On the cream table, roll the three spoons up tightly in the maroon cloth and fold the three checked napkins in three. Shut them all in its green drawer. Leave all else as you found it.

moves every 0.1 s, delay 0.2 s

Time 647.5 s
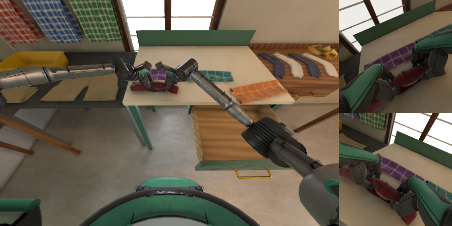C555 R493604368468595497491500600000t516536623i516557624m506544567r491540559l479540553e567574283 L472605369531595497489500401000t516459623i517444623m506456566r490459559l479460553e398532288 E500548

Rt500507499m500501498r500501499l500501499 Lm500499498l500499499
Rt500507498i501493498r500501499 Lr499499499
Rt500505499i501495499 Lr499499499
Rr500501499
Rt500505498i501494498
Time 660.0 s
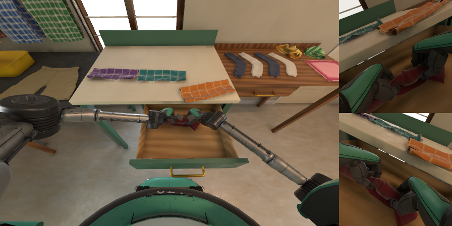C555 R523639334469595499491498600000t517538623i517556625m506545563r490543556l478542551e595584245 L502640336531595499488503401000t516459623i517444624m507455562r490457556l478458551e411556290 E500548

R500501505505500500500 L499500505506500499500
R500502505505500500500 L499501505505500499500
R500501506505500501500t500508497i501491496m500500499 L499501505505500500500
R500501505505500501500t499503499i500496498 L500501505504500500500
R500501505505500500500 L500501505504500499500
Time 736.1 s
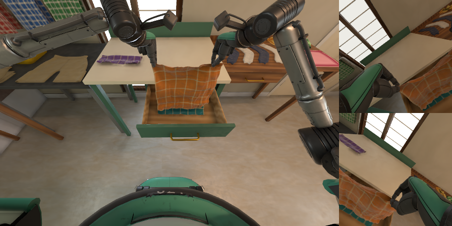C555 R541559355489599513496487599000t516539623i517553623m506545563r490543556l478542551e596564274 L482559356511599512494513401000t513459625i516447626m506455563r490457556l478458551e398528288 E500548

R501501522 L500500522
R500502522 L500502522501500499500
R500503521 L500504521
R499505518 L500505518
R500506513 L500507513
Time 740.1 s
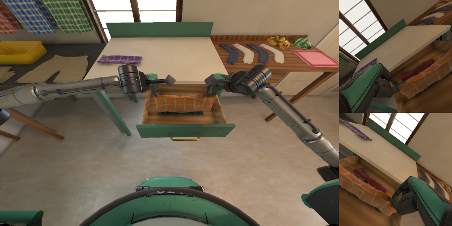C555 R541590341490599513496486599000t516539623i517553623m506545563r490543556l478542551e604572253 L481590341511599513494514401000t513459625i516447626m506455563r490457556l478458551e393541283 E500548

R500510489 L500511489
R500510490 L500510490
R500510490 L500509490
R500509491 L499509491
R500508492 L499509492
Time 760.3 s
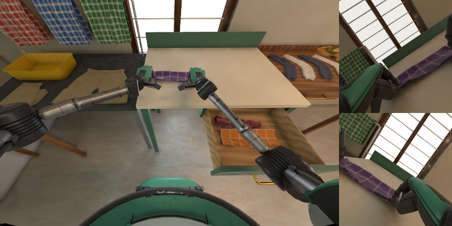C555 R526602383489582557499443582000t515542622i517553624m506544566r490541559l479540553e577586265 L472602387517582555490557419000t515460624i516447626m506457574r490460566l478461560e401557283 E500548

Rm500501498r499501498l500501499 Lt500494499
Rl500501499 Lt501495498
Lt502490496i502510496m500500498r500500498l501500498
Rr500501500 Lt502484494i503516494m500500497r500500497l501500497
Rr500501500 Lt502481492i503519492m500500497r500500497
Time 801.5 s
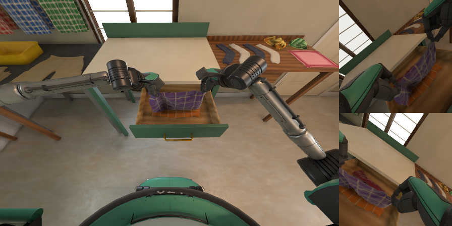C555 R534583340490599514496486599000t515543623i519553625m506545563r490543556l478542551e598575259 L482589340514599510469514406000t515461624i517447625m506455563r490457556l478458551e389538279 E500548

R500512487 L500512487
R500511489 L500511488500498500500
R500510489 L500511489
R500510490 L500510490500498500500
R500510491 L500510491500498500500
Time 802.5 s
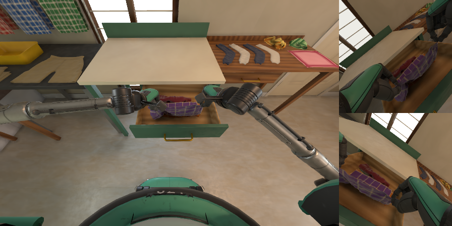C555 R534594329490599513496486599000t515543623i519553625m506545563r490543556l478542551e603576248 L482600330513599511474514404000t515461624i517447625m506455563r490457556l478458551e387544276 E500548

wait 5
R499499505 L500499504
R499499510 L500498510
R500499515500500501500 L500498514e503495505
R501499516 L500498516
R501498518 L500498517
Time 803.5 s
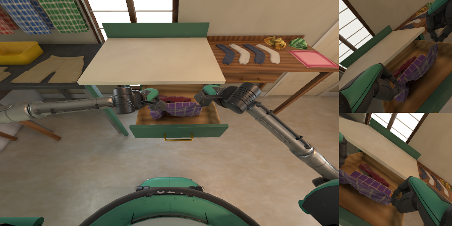C555 R533594330490599513496486599000t515543623i519553625m506545563r490543556l478542551e602577249 L482600331513599511475514404000t515461624i517447625m506455563r490457556l478458551e388545277 E500548

R500499519 L500499519499500499500
R499499520 L500499520
R500500521 L500500521
R500501522 L500501522501500500500
R501502523501501500500 L500502523
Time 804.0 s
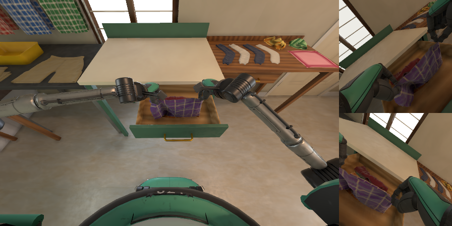C555 R533594340489598513496486599000t515543623i519553625m506545563r490543556l478542551e599577254 L482599341514599510475513404000t515461624i517447625m506455563r490457556l478458551e390543280 E500548

R500504523 L501504524
R500505523 L500505524e510499510
R500506523 L500507523
R500507522 L500507523
R500508521 L501508522
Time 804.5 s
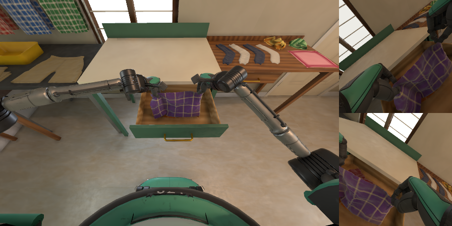C555 R534595352489598514497486599000t515543623i519553625m506545563r490543556l478542551e594578261 L482601353514598510474514404000t515461624i517447625m506455563r490457556l478458551e395544284 E500548

R501509520 L501509520
R500509519 L500509517
R500508518 L500508515
R500508516 L499507512
R501507514 L500507509
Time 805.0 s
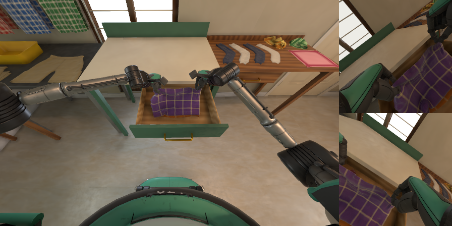C555 R534599363489598514497486599000t515543623i519553625m506545563r490543556l478542551e589578266 L482605363514598510474514404000t515461624i517447625m506455563r490457556l478458551e400545287 E500548

R500506513 L500506507
R500505511 L500505505
R500503507 L500503503
hold
hold
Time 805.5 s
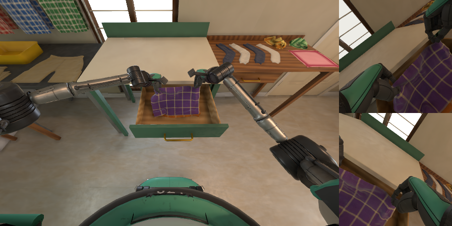C555 R534603370489598514497486599000t515543623i519553625m506545563r490543556l478542551e585578269 L482609368514598511475514404000t515461624i517447625m506455563r490457556l478458551e403546289 E500548

hold
hold
R500503501499499500500 L500502502499499500500
R500506502 L500506504499498501500
R499509503499499499500 L500509506499498501500
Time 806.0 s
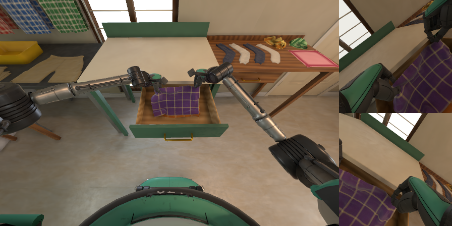C555 R534603371489598514497486599000t515543623i519553625m506545563r490543556l478542551e585578270 L482609368514598511475514404000t515461624i517447625m506455563r490457556l478458551e403547289 E500548

R500511503499500499500 L500510505499498501500
R500513501499500500500 L499511503499498500500e505501502
R500514500498500500500 L499512501499499500500
R500515498 L500513500
R500514496499500500500 L501513498499500500500
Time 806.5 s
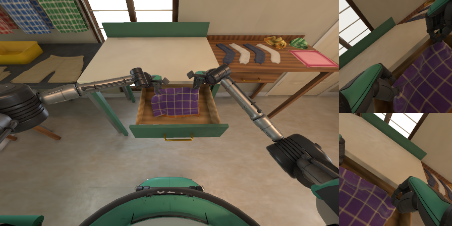C555 R534608372489599512496488599000t515543623i519553625m506545563r490543556l478542551e584578270 L482614370513599509478512403000t515461624i517447625m506455563r490457556l478458551e406548290 E500548

R500514493498500500500 L500512495498500501500
R500512491 L500509493
R500511488e506501493 L500508491499500500500
R500509486499500500500 L500508490499500500500
R500508486 L500507490499499500500
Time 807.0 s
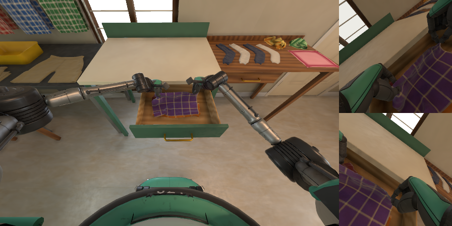C555 R534616370489599509496491599000t515543623i519553625m506545563r490543556l478542551e584580268 L482620369512599507478509403000t515461624i517447625m506455563r490457556l478458551e407550290 E500548

R499508486 L500506490
R500506488 L500505492500499500500
R501505489 L500504492500498500500
R500504491 L500504493
R500504492 L500503494500498500500
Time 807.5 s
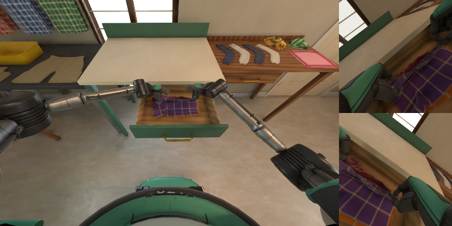C555 R534620363489599508496491600000t515543623i519553625m506545563r490543556l478542551e587582264 L482623365512599506479508403000t515461624i517447625m506455563r490457556l478458551e406552288 E500548

R500502495
hold
hold
hold
hold
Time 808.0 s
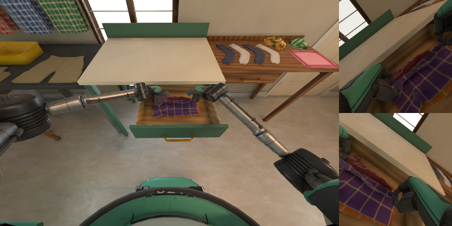C555 R534622360489599508496492600000t515543623i519553625m506545563r490543556l478542551e588582261 L482625362512599506481508402000t515461624i517447625m506455563r490457556l478458551e405554287 E500548

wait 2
R500502496501500500500 L500501496501500500500
R500505493503500500500 L499502493502499500500
R500508490504500500500 L499503490504498499500
R499508489505500500500 L500503489505497499500
R499509488505501500500 L500505488505497499500
R500510487505501500500 L500506487505497499500e495507493
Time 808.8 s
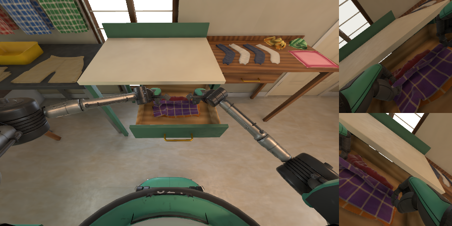C555 R534624357489599512496488599000t515543623i519553625m506545563r490543556l478542551e589583258 L482626360512599510483512402000t515461624i517447625m506455563r490457556l478458551e404555286 E500548

R500510486506500500500 L499507486506496499500
R500510486506500501500 L500507486506496499500
R500510488506500501500 L500508487506495500500
R500510490505500500500 L500507488505496500500
R500509492504500500500 L501507490504496500500
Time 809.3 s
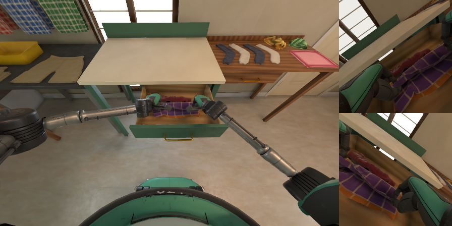C555 R534629351489597522497478597000t515543623i519553625m506545563r490543556l478542551e591586249 L482629353513597521490522403000t515461624i517447625m506455563r490457556l478458551e401560282 E500548

R500508493503500500500 L500506492503497500500
L501504495
R499502498
hold
hold
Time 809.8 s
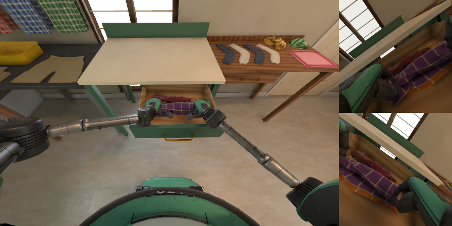C555 R534632348489596527497472596000t515543623i519553625m506545563r490543556l478542551e591588243 L482632350512596527495527404000t515461624i517447625m506455563r490457556l478458551e401564279 E500548

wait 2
R501500499499500500500t502510496i500488495m500500501l500500501 L500501499499500500500t501486495i502513495m500500501r500500501l500500501
R501501499498500500500t501503499i499495498m500499505r500498503 L500502498498499500500t501493498i501505498m500502503r500501502
R500501498497500500500t501494501i498504500m500501507r500499505l501499504 L500502498497499500500t500502500i500496500m500500506r500502505l501502504
R500501498496500500500t501491502i498506501m500499509r500498506l501498505 L500502497496500500500t499504501i499494501m500501506r500503508l501503507
R500501498496500500500t502487502i498510501 L499501498496500500500t500509501i499490501m500500505l501502506
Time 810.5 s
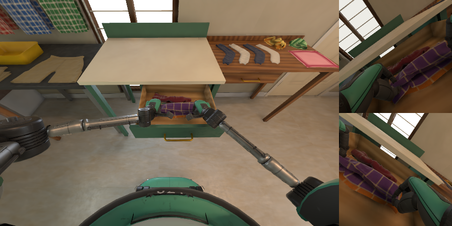C555 R534633347489596525497474597000t514543623i517554625m506544565r490542558l478542552e591588243 L482632349511596525495526403000t515461624i516447625m506456565r490457557l478458552e402564279 E500548

R500501498496500500500t500493501i499505501m500499504r500500502 L500501497496500500500t500506501i499495501m500500502r500501505
R500501498495500500500t500493500i499506500m500500502r500500502l500500502 L500501497495500500500t500506500i499494500m500500502l500500502
R500500498495500500500t500499500i500501500r500500502 L500501497495500500500t500501500i500499500m500500502
R500500499495500500500t500496500i500505500r500500502l500500502 L500501497495500500500t500504500i500496500m500500502
R500500499494500500500t500499500i500502500r500500502 L500501496495500500500t500501500i500499500m500500502
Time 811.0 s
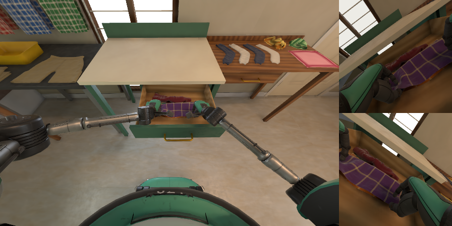C555 R533634346489598518497482598009t515530625i515563625m506544574r490541563l478540557e591587245 L482633347511598517495518402007t515469625i515437626m507456571r490460566l479461559e402564279 E500548

R500500499494500500500t500497500i500504500 L500501496494500500500t500503500i499497500m500500502
R500499499494500500500l501499501 L500500496494500500500e500494505
R500498499494500500500t500497500i500503500 L500500496494500500500
R500498499494500499500 L500500495494500501500
R500496499495499499500t500498500 L500500494494500501500
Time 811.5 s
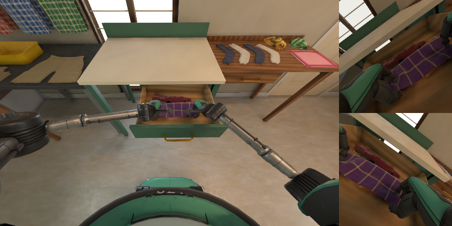C555 R534633345489599508497492600014t515527625i515567625m506544574r490541566l479539559e591586248 L482634345511599508495509400012t515472625i515434626m507456574r490460566l478461559e402562281 E500548

R499494498495499500500i499501500 L500498494495500500500
R500492499496500500500 L500497495497500500500
R500491500e503495505 L500496498498500500500t500501500i500498500
R500491500i500501500 L500493500
R500491501 L500490500
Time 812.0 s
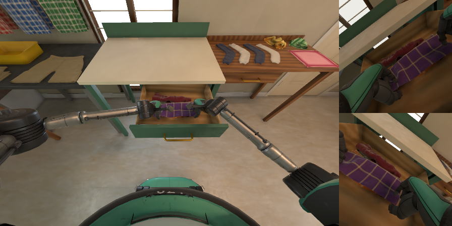C555 R534631344489599500496500600017t515525625i515569625m506544574r490541566l479539559e591585252 L482633342511599500495501400012t515473625i515434626m507456574r490460566l478461559e401560282 E500548

R501491501 L499490500t500502500
R500491501 L500490500
L500493501
R500498500
hold
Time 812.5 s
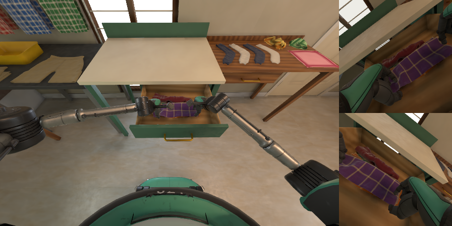C555 R534627345490599499496500600017t515525625i515569625m506544574r490541566l479539559e592583253 L482629342511599500495500400015t515475625i515432626m507456574r490460566l478461559e401559282 E500548

hold
R501491500 L500489501500501500500i500499500
R502482501 L499478503t500501500i500498500
R504474503 L496470506500502500500
R505472504 L492469507i500499500e491482502
R506470505 L488467509500501500500
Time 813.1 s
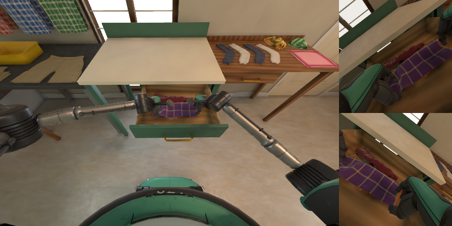C555 R534623345490599499496500600017t515525625i515569625m506544574r490541566l479539559e593582254 L482624343511599500495500400016t515475625i515432626m507456574r490460566l478461559e400557282 E500548

R506471505 L485467509
R507472506 L480470509
R507475507 L477474510
R507478507 L476479509
R506483506 L479484508
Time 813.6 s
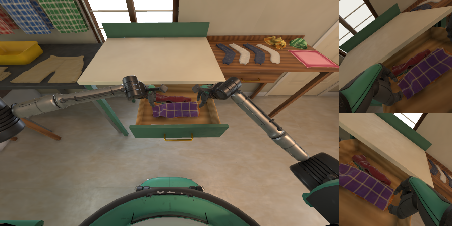C555 R537610347490599500496500600017t515525625i515569625m506544574r490541566l479539559e595579258 L476610347511599499493500400017t515476625i515431626m507456574r490460566l478461559e394548281 E500548

R504490503 L486491505
hold
hold
R500500500
hold
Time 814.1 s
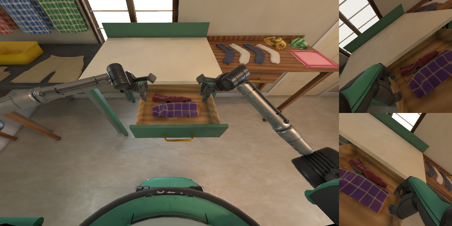C555 R539602349490599499496500600017t515525625i515569625m506544574r490541566l479539559e596577260 L467602351511599499493500400017t515476625i515431626m507456574r490460566l478461559e389544278 E500548

hold
R497500493502500500500i500499500 L498499497501500501500
R493501485t500502500i500498500 L496499494
R491501478503500501500t501506499i501495499 L494498492501500500500
R489502476503499501500t500503500i500498500 L492497491501500500500t501501500i500499500
R488503473504499500500t500503499i500497499 L490496490502500500500
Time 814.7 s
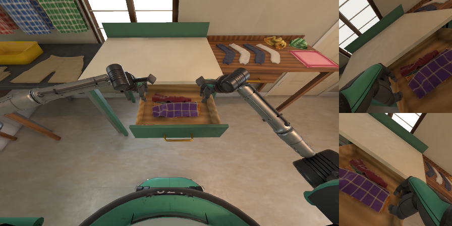C555 R539602348490599501496499600017t515525625i515569625m506544574r490541566l479539559e597577258 L466602350510599500493501400017t515476625i515431626m507456574r490460566l478461559e388544277 E500548

R487504472505498500500t500506499i500493499m500500498r500500498l500500498 L488496489t500502500i500498500
R486504469505498500500t500502500i500497500m500499500r500499500l500500501 L487495487502500500500
R485504468505498501500t500502500i500499500l501500500e508500480 L486494486t500502500
R483505467506497501500t500498501i500502501m500500501r500500501l500500501 L484494485502500500500i500499500
R482506466506497501500t500502501i500498501 L482493484502500500500t500502500i500498500
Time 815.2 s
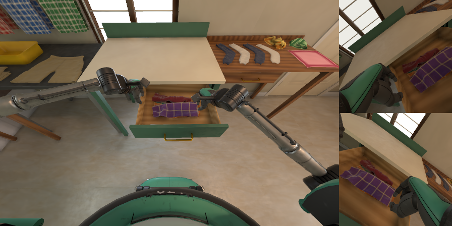C555 R532604334489599509494491599006t515532624i516562624m507544573r490540565l479539559e600579249 L461600345510599503493504400019t515477625i515429626m507456574r490460566l478461559e383543271 E500548

R481506465506496500500t500503501 L479492483503500500500t500503500i500497500
R481506465506496500500t500505500i500495500 L477490482503500499500t500502500i500498500
R482508467507495501500t500506500i501494500 L476489482503500499500t500504500i500496500
R483511471508496501500t500506500i501494500 L476489481503500500500t500502500i500499500
R486517475510498501500t500505500i501494500 L476488481503500500500t500505500i500496500
